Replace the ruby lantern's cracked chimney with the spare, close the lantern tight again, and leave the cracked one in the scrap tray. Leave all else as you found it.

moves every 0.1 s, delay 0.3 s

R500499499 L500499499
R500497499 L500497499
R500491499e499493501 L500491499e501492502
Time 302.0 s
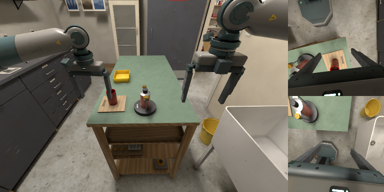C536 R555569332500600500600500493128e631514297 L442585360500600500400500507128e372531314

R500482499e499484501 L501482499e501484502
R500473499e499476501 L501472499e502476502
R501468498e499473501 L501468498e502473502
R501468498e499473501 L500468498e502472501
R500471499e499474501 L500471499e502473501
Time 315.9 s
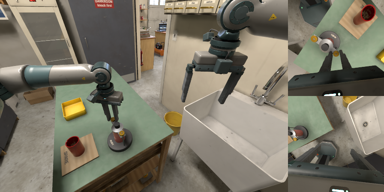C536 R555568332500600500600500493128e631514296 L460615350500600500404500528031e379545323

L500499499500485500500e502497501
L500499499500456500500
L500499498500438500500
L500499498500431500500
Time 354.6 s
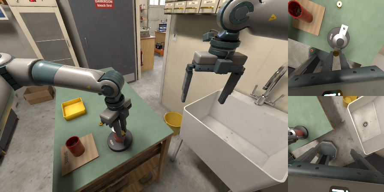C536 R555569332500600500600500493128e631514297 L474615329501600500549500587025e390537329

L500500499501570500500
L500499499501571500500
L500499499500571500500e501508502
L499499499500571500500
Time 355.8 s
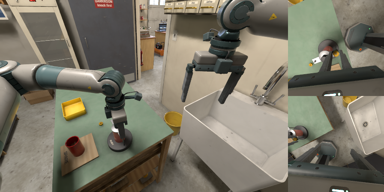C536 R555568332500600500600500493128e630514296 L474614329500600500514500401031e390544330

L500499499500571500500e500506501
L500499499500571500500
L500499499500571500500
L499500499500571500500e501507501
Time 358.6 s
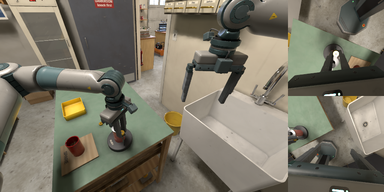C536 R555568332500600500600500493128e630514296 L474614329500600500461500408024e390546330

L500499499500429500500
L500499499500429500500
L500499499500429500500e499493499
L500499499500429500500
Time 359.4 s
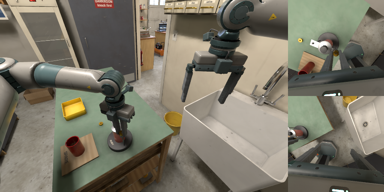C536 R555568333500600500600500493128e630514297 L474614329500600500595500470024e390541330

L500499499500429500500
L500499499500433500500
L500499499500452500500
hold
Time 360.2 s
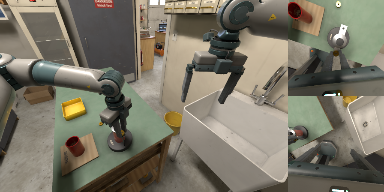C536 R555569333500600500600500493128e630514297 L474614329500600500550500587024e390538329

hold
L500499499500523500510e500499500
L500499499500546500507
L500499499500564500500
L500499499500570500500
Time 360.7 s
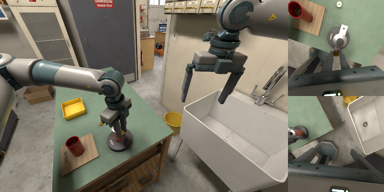C536 R555569333500600500600500493128e630514297 L474614329500600500549500587024e390538329

L499500499500571499500e500509501
L499500499500571499500
L499500499501571499500
L500499499501571500500
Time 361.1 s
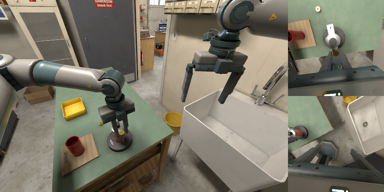C536 R555568333500600500600500493128e630514296 L475614329500600500594500533031e390540330

L500499499501571500500e501505501
L500499499500571500500
L499499499500571500500
L499499499500571500500
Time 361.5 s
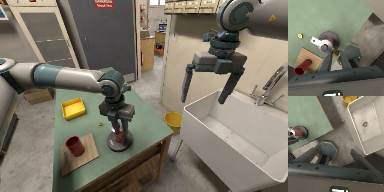C536 R555569333500600500600500493128e631514297 L475615329500600500588500452031e390543330

L500499499500571500500e502507502
L500499499500571500500
L500500499500571500500
L500500499500571500500e501507501
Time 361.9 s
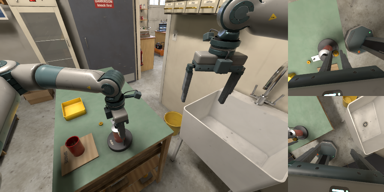C536 R555568333500600500600500493128e630514296 L474614329500600500534500406031e390544330

L500499499500571500500
L500499499500571500500
L500499499500570500500e501506501
L499500499500570500500
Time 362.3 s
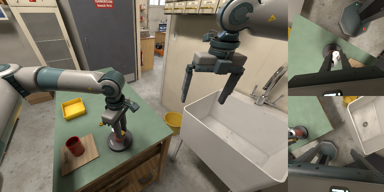C536 R555569333500600500600500493128e630514296 L474615329500600500444500417031e390547330

L500499499500571500500
L500499499500571500500e501506501
L500499499500571500500
L499499499500571500500e500503500
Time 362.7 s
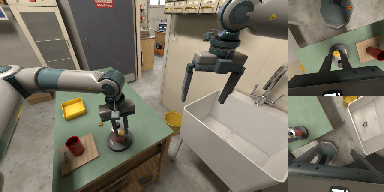C536 R555568333500600500600500493128e630514296 L474614329500600500401500485031e390549331

L499500498500571500500
L499499499500567500500
L500499499500548500500
L500499499501522500488
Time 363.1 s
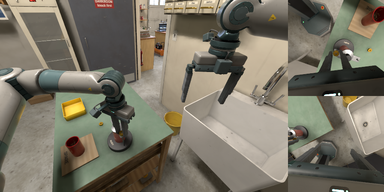C536 R555569333500600500600500493128e630514297 L474615329500600500416500555031e390550331

L500499499501486500500e500497500
L500499499501456500500
L500499499500437500500
L500499499500431500493e501495500
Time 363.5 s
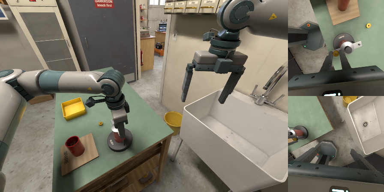C536 R555568333500600500600500493128e630514296 L474614329500600500463500593024e390551331

L500499499500429500504
L500499499500429500500
L500499499500429500500e501495500
L500499499500429500500
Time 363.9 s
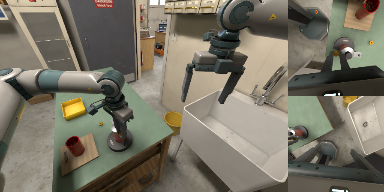C536 R555568333500600500600500493128e630514297 L474614329500600500417500556024e390550331

L500499499500429500500
L500499499500429500500e499493499
L500499499500429500500
L500499499500429500500
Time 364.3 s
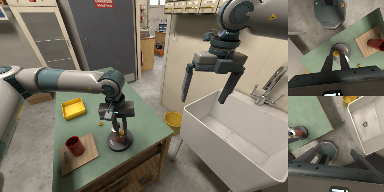C536 R555569333500600500600500493128e631514297 L474614329500600500406500466024e390548331

L500499499500429500500
L500499499500429500500e501494500
L500499499500429500500
L500499499500429500500
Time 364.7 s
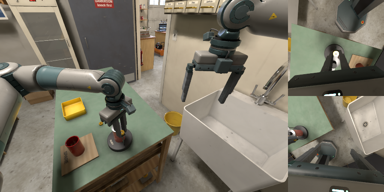C536 R555568333500600500600500493128e630514296 L474614329500600500461500408024e390545330

L500499499500429500500e500495499
L500499499500429500500
L500499499500429500500e500494499
L500499499500429500500
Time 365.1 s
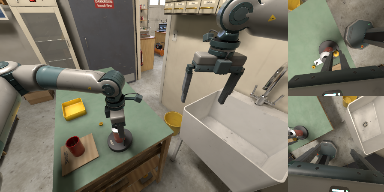C536 R555569333500600500600500493128e631514297 L474615329500600500533500405024e390544330

L500499499500429500500e500492499
L500499499500429500500
L500499499500429500500
L500499499500429500500e501493499
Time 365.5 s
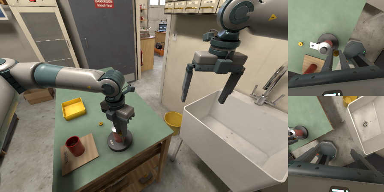C536 R555568333500600500600500493128e631514297 L474614329500600500592500461024e390542330

L500499499500429500500
L500499499500433500500
L500499499500452500500
hold
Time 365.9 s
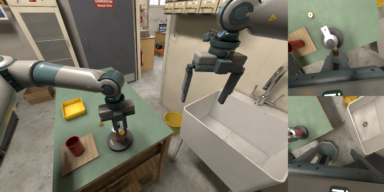C536 R555569333500600500600500493128e631514297 L474614329500600500591500541024e390539329

hold
hold
hold
L500499499500523500510
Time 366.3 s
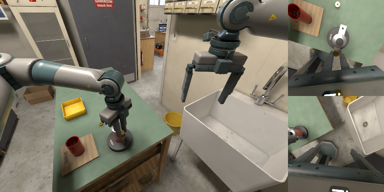C536 R555569333500600500600500493128e631514297 L474614329500600500550500586024e390537329

L500499499500546500507e501504501
L500499499500564500500
L500500499500569500500
L500500499500570500500e498506501
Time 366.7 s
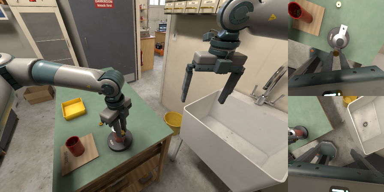C536 R555569333500600500600500493128e630514297 L474614329500600500560500580034e390538329

L500499499501571499500
L500499499500571499500
L499499498500571500500
L499500498500571500500e501509502
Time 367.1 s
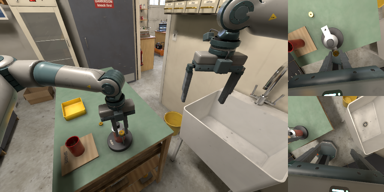C536 R555568333500600500600500493128e630514296 L474614329500600500599500513031e390540329

L500499499500571500500
L500499499500571500500e499504501
L500500499500571500500
L500499499500570499500
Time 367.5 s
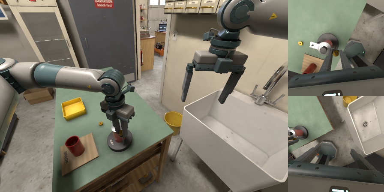C536 R555568333500600500600500493128e630514296 L474614329500600499576500435031e390542330

L500499499500570499500
L499499499500571500500e499507501
L499500499500571500500
L500499499500571500500
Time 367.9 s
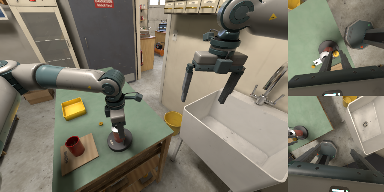C536 R555568333500600500600500493128e630514296 L475614329500600499504499400031e390545330

L500499499500571500500e500505501
L500499499500571500500
L500499499500571500500
L500500499500571500500e500506501
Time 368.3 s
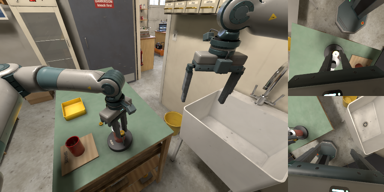C536 R555568333500600500600500493128e630514297 L474614329500600499429499430031e390547330

L500500499500571500500
L499499499500570500500
L499499499500570500500
L500499499500571500500e500505501
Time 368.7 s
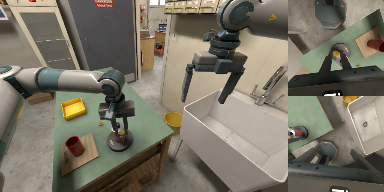C536 R555569333500600500600500493128e630514296 L475614329500600500400500506031e390549331

L500500499500567500500
L500499499501548500500
L500500499501522500488
L500499499500486500500
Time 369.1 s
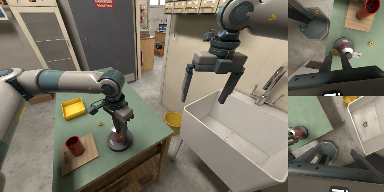C536 R555569333500600500600500493128e630514297 L474614329500600500429500570031e390551331

L500499499500456500500e501497500
L500499499500437500500
L500499499500431500493
L500499499500430500504e498493499
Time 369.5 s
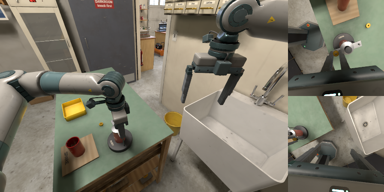C536 R555570333500600500600500493128e631515297 L474615329500600500458500591024e390552331

L500498499500429500500
L500498499500429500500
L500498499500429500500
L500498499500429500500
